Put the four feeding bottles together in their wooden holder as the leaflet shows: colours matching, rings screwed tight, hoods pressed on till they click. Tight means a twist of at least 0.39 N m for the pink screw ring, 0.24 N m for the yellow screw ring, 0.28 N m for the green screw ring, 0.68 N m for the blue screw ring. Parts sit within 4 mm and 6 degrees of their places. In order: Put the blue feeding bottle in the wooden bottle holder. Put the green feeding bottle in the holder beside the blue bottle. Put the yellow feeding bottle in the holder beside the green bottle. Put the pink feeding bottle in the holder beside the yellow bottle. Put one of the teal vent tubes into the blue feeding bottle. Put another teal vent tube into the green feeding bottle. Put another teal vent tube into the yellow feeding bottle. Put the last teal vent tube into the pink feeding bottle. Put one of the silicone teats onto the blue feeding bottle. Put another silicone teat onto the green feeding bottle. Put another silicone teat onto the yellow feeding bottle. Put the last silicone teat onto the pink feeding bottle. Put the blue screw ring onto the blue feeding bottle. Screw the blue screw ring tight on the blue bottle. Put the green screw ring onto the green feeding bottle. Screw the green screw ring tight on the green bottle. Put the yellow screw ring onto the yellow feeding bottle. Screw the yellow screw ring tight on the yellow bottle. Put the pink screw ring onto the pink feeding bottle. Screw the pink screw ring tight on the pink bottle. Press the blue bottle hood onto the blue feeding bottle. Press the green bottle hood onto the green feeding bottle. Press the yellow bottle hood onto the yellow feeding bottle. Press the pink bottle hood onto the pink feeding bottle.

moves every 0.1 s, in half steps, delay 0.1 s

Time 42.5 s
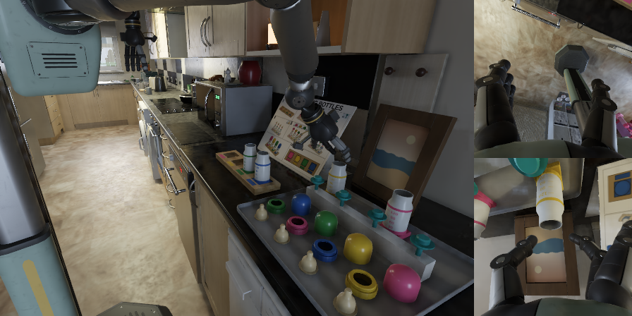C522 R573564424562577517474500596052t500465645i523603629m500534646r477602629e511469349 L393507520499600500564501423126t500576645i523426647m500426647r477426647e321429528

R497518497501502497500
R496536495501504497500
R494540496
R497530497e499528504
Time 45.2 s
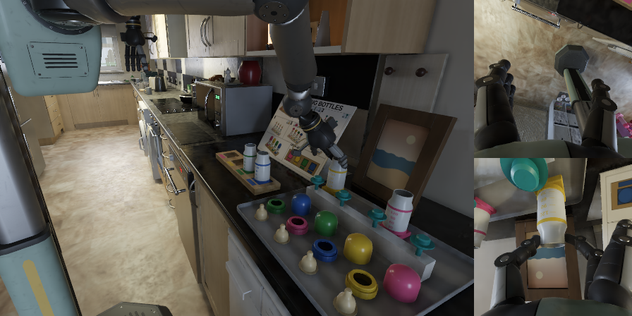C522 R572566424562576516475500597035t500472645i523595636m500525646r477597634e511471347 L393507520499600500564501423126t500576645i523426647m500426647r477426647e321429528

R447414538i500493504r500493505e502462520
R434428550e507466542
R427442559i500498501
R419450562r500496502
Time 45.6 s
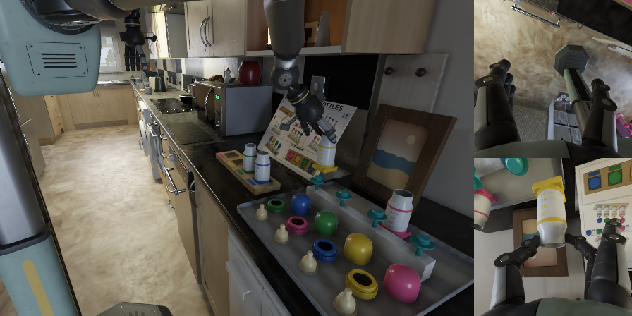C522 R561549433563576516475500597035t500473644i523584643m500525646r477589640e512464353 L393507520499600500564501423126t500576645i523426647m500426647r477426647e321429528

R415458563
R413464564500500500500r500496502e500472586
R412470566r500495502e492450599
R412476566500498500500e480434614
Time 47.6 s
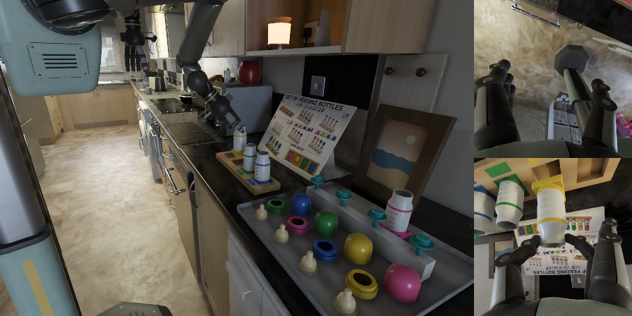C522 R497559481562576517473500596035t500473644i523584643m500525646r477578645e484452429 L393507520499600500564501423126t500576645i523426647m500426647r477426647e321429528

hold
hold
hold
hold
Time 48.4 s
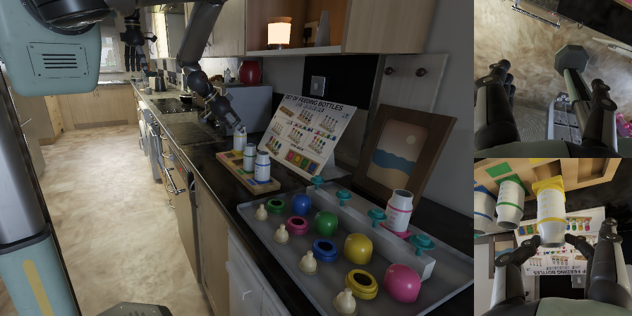C522 R498559481562576517473500596035t500473644i523584643m500525646r477578645e485452429 L393507520499600500564501423126t500576645i523426647m500426647r477426647e321429528

hold
R499516496500504500500
R499532496498508501500
R498534494
R499528496500502500500
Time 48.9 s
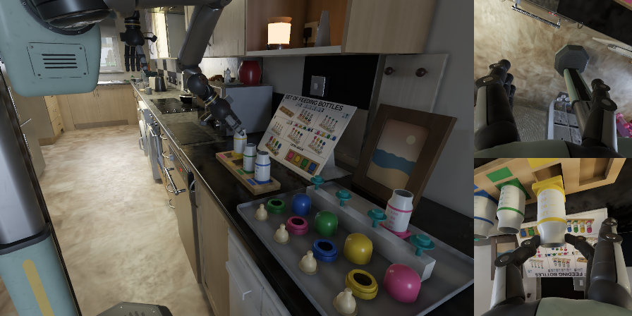C522 R498564481563577514477501597035t500473644i523584643m500525646r477578645e484457431 L393507520499600500564501423126t500576645i523426647m500426647r477426647e321429528

R499516496
hold
hold
hold
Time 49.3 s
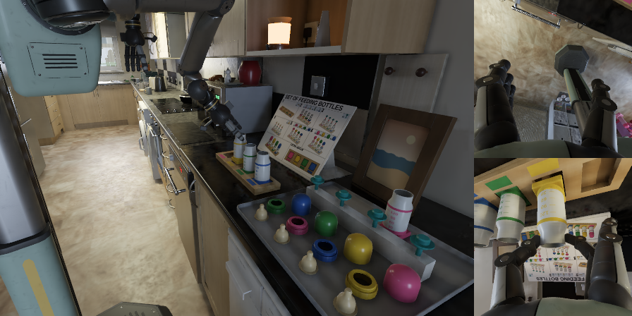C522 R498567481563577514477501597035t500473644i523584643m500525646r477578645e483459431 L393507520499600500564501423126t500576645i523426647m500426647r477426647e321429528

hold
hold
hold
R499500498
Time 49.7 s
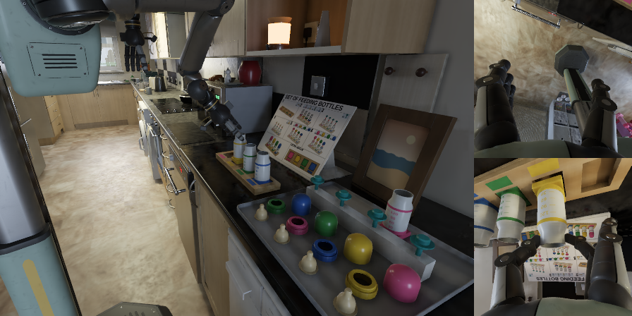C522 R497567481563577514477501597035t500473644i523584643m500525646r477578645e483459431 L393507520499600500564500423126t500576645i523426647m500426647r477426647e321429528

R497502499
R497504499
R499506498
R499510496
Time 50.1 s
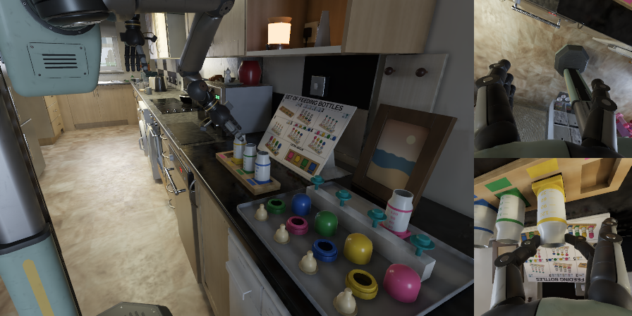C522 R497568481563577514477501597035t500473644i523584643m500525646r477578645e483460432 L393507520499600500564501423126t500576645i523426647m500426647r477426647e321429528

R499510496
R501508496
R501508496
R499510496
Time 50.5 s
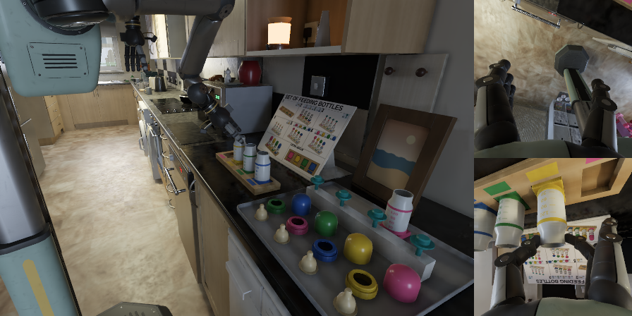C522 R497570481563577514477501597035t500473644i523584643m500525646r477578645e483462432 L393507520499600500564500423126t500576645i523426647m500426647r477426647e321429528

R499510496
R499508496
R499506498
R499498498
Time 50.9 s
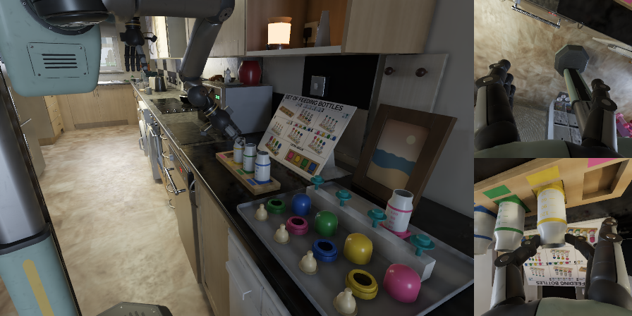C522 R497572481563576514477501597034t500473644i523584643m500525646r477578645e483463433 L393507520500600500564501423126t500576645i523426647m500426647r477426647e321429528

hold
hold
hold
hold
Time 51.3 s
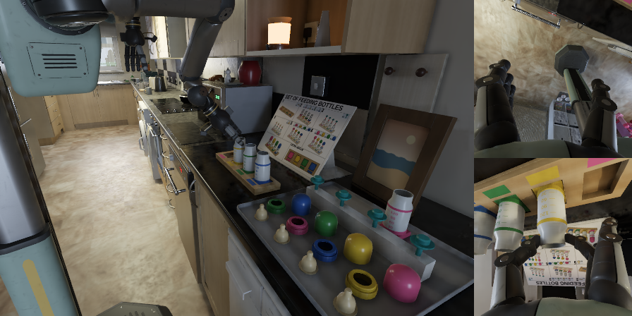C522 R497572481563577514477501597035t500473644i523584643m500525646r477578645e483463432 L393507520499600500564501423126t500576645i523426647m500426647r477426647e321429528

hold
Rt500507499i500503499m500490498
R501496497502502499500t500499500i500501500m500499500
Rm500501500
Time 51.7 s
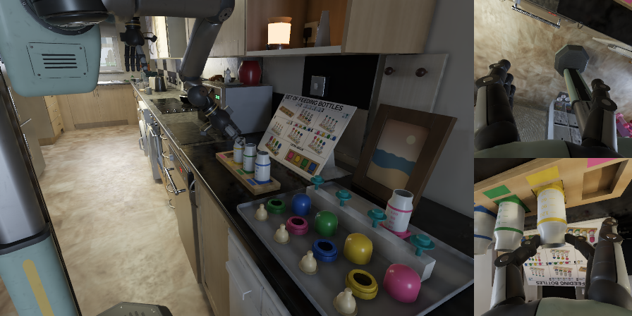C522 R497572481563577514477500597035t500472645i523585643m500525646r477578645e483463432 L393507520499600500564501423126t500576645i523426647m500426647r477426647e321429528

R499496496500500500500i500498501
R499496496t500499500
Ri500499501m500501500r500502499
Rt500495500i500505497m500505500r500506497
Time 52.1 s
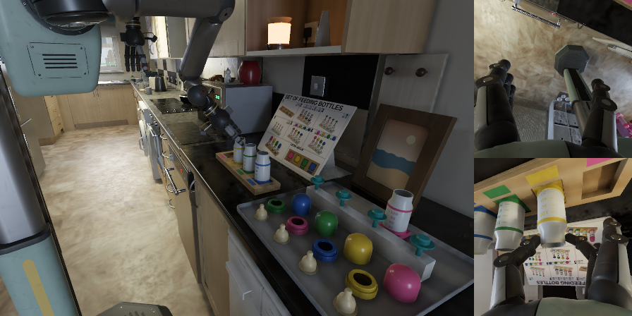C522 R497572481563576514478500597039t500471645i523583643m500527646r477578645e483463432 L393507520499600500564501423126t500576645i523426647m500426647r477426647e321429528

Rt500492500i500512492m500508500r500514492
Rt500494500i500509494m500506500r500516490
Rt500497500i500508494r500516490
R499494496i500507494r500512492
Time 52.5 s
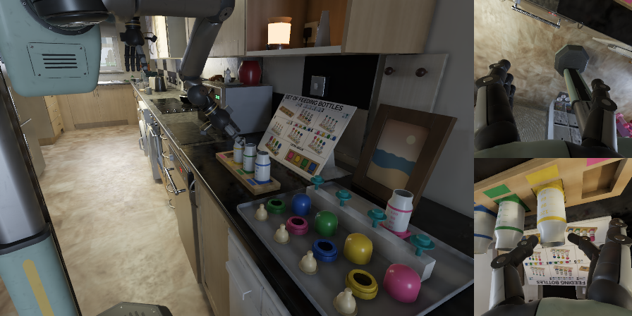C522 R497571481563576514478500597051t500465645i523593637m500533646r477592637e483463432 L393507520499600500564501423126t500576645i523426647m500426647r477426647e321429528

R499476496i500508494r500507494
R501456496i500507494r500503497
R506452486i500505496r500503497
R514458470r500502498
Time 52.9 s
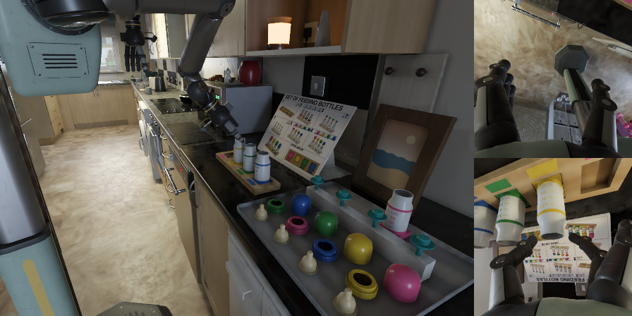C522 R497565481563576514477500597052t500465645i523601631m500534646r477599633e485457430 L393507520499600500564500423126t500576645i523426647m500426647r477426647e321429528

R528468443e531464461
R541478418r500503498e545468444
R552484406501504502500r500503498e555470428
R556488405500506506500r500504496e555474417
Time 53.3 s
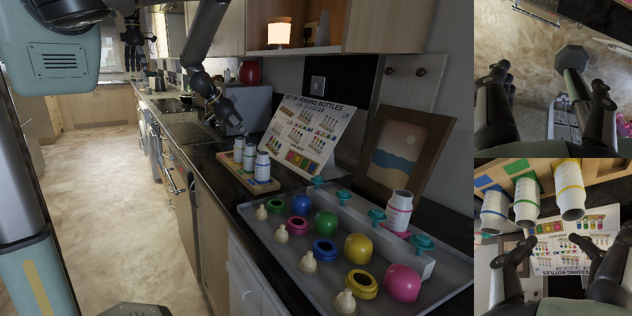C522 R504559467563577514478500597052t500465645i523603629m500534646r477599632e494450418 L393507520500600500564500423126t500576645i523426647m500426647r477426647e321429528

R557490404501508508500e554478407
R558492406501510510500r500503497e559496389
R561494407501512510500e561514369
R563496408501512510500r500504496e553530359
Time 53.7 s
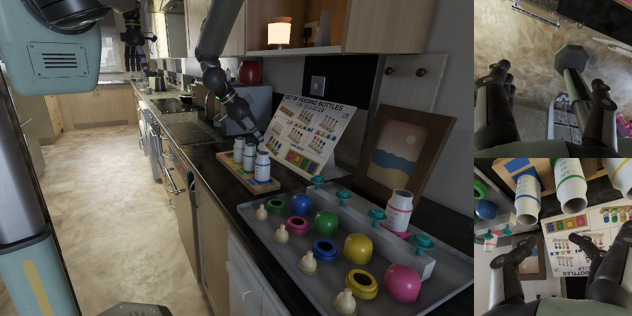C522 R517557447558580511484498599052t500465645i523603629m500534646r477599632e506448393 L393507520500600500564500423126t500576645i523426647m500426647r477426647e321430528

R565498408499514511500r500504496e539528359
R567496409500516513500e524530364
R571496412500516513500e512532372
R571498414499516511500e501536380
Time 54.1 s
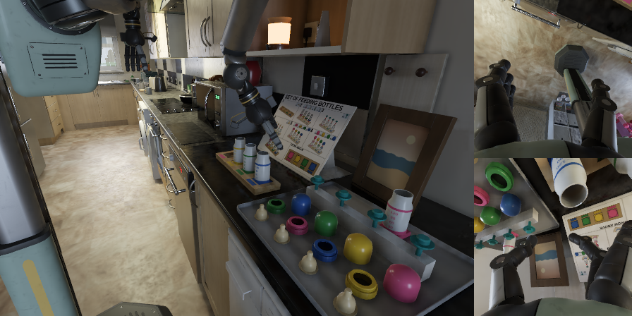C522 R531557428552585505495497600052t500465645i523603629m500534646r477599632e512454362 L393507520500600500564500423126t500576645i523426647m500426647r477426647e321430528

R572500416499516511500
R573500420499516511500
R578498422501514510500e489526432
R579500424499514511500
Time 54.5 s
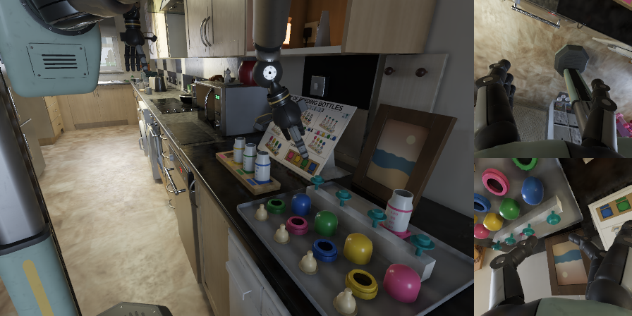C522 R547557410544590500507497600052t500465645i523603629m500534646r477599632e509460343 L393507520500600500564501423126t500576645i523426647m500426647r477426647e321430528

R581502426499514509500
R581502432500514506500
R586504435498514507500
R588504440498512507500
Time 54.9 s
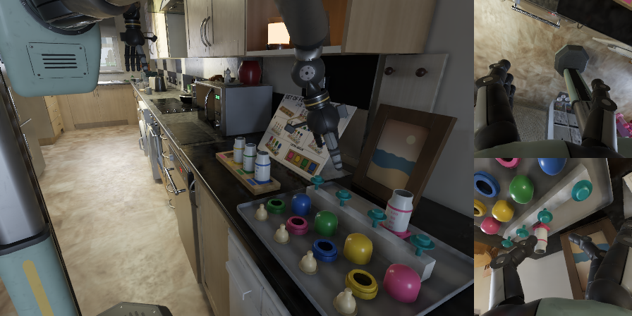C522 R565558394538593495518498598052t500465645i523603629m500534646r477599632e508463337 L393507520499600500564501423126t500576645i523426647m500426647r477426647e321429528

R590504446499510504500
R590506452499506503500
R586508460
R574510470
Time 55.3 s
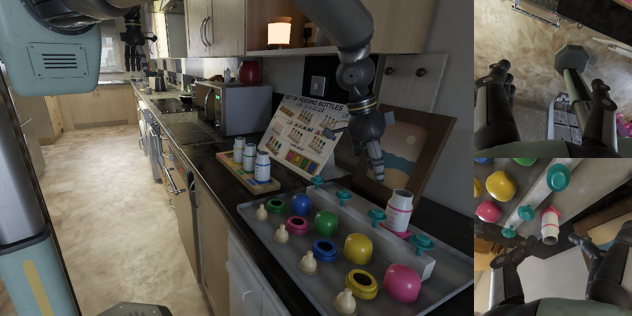C522 R585560383533594491524500597052t500465645i523603629m500534646r477599632e510466344 L393507520499600500564501423126t500576645i523426647m500426647r477426647e321429528

R553514483
R531514492
R511506496
hold
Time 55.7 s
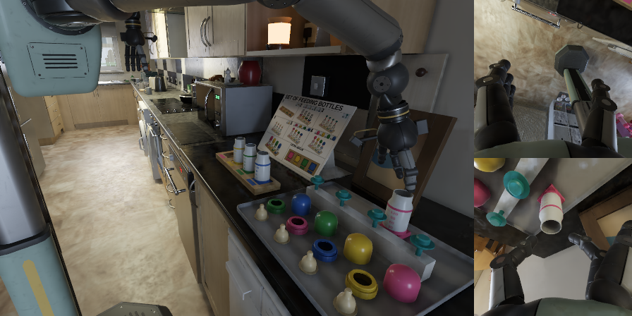C522 R596564380533594492524500597052t500465645i523603629m500534646r477599632e512469351 L393507520499600500564501423126t500576645i523426647m500426647r477426647e321430528

hold
R497498499
hold
hold
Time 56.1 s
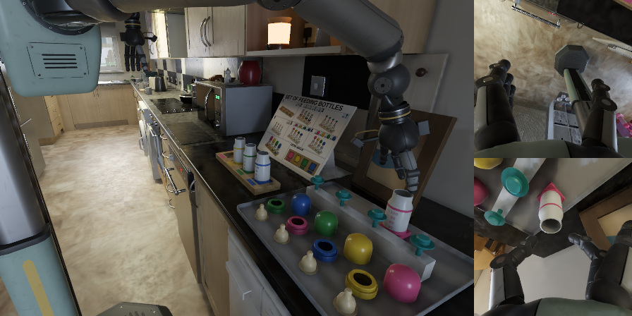C522 R596564380533594492524500597052t500465645i523603629m500534646r477599632e512469351 L393507520499600500564501423126t500576645i523426647m500426647r477426647e321430528

hold
hold
R494496500
hold
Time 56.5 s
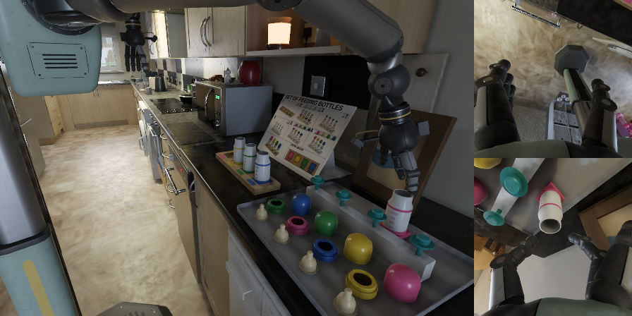C522 R596564380533594491524500597052t500465645i523603629m500534646r477599632e512469351 L393507520499600500564501423126t500576645i523426647m500426647r477426647e321429528

R494498502
R496498501
hold
hold
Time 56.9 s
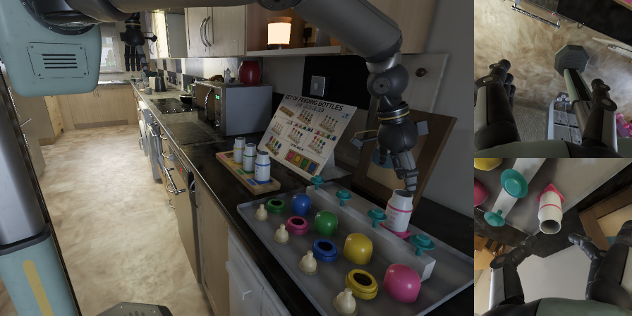C522 R596564380533594491524500597052t500465645i523603629m500534646r477599632e512469351 L393507520499600500564501423126t500576645i523426647m500426647r477426647e321429528

R494520496500502500500
R491542492
R494544494502502499500
R497534497
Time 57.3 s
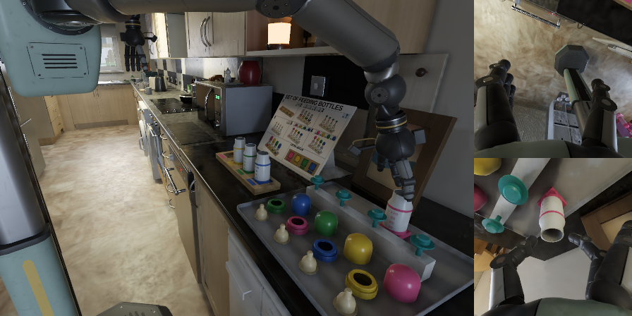C522 R595571379533594491525500597052t500465645i523603629m500534646r477599632e512472351 L393507520499600500564501423126t500576645i523426647m500426647r477426647e321429528

R497518499
hold
hold
hold
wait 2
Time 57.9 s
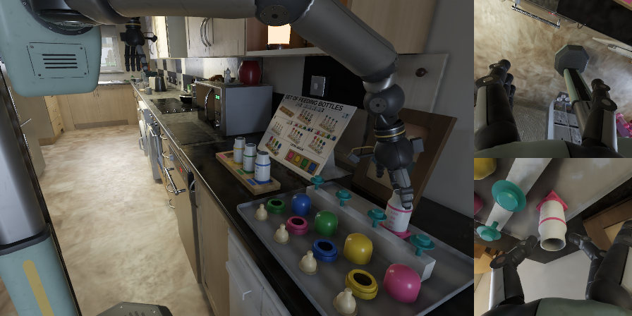C522 R595573379533594492526499597052t500465645i523603629m500534646r477599632e512474352 L393507520499600500564501423126t500576645i523426647m500426647r477426647e321429528

hold
Rt500503500m500497500r500503497
R497498499498500501500t500507500m500493500
Rt500510500m500490500
Rt500503500m500496500
Rt500507499i500498502m500490498r500502498
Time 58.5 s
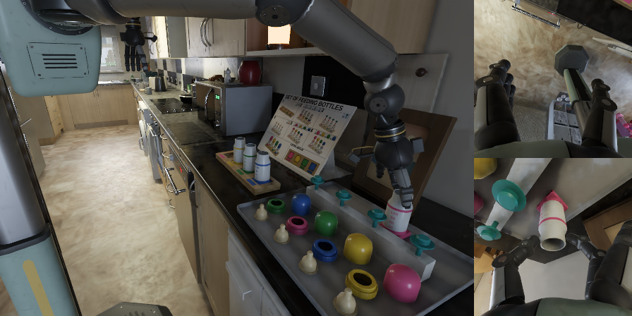C522 R595573379533594491525500597039t500471645i523603629m500527646r477598633e512474353 L393507520499600500564501423126t500576645i523426647m500426647r477426647e321429528

Rt500511497i500495505m500484495r500499501
Rt500513496i500492506m500481494r500496503
Rt500514496i500493506m500481494r500495504
Ri500494505r500494504
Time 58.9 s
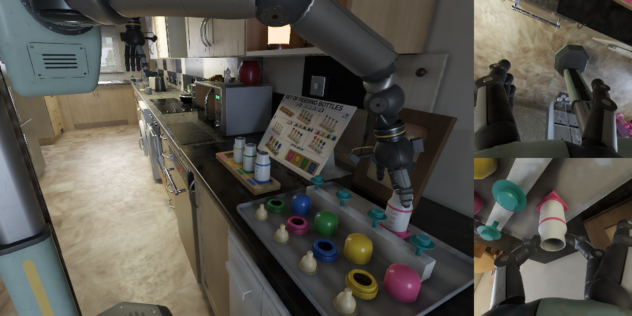C522 R595574379533594491526500597035t500473644i523595635m500525646r477594636e512474353 L393507520499600500564501423126t500576645i523426647m500426647r477426647e321429528

R498496501i500493505r500494504
hold
R497492499r500495503
R496472499i500496502r500495503
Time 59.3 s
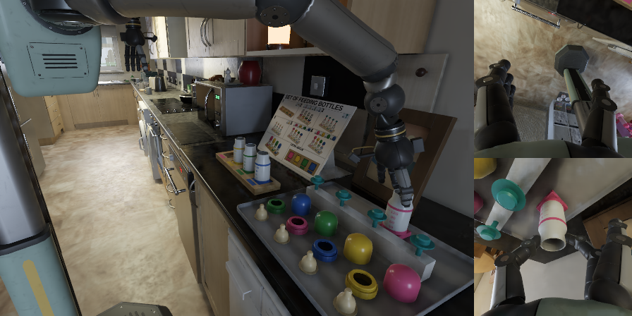C522 R596573379533594491526500597035t500473644i523589640m500525646r477588640e512474353 L393507520499600500564501423126t500576645i523426647m500426647r477426647e321429528

R494446500i500496502
R484420503i500496502r500496502
R471406507i500495502
R455404517e489450466
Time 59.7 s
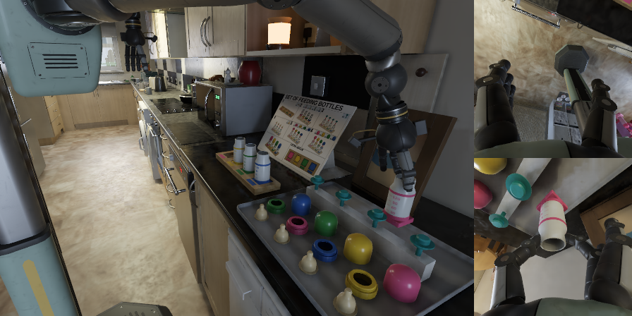C522 R593558380533594491525500597035t500473644i523584642m500525646r477583643e511466346 L393507520499600500564501423126t500576645i523426647m500426647r477426647e321429528

R442412523i500495502r500497501
R431422533
R423432541501500502500
R419442549i500498501r500497501
